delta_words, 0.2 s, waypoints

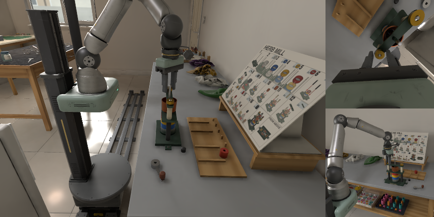R 33 259 666, 0 100 0, -69 0 -73, 38. Base. Camera 1240, 1 47 88, 100 -3 0

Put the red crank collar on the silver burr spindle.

R up 17
